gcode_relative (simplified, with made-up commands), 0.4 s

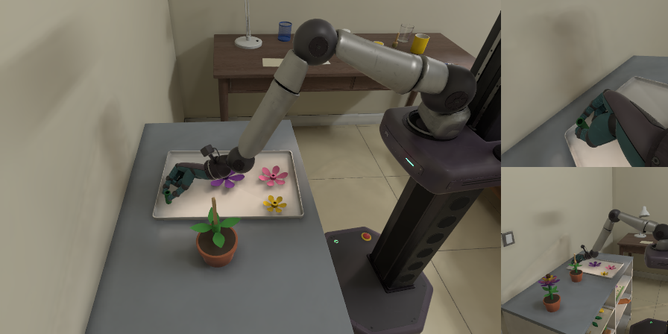R 772 -67 850, 71 41 -57, 50 -87 0, 6, tips 15 30 125, 16 59 126, 7 44 68, -10 41 61, -22 40 55. Base. Camera 672 592 1533, -15 -72 -68, -98 19 2

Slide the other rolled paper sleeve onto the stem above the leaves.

G91 G1 X-25.3 Y40.7 Z77.3 A0.6 B0.3 C2.8 S0.0
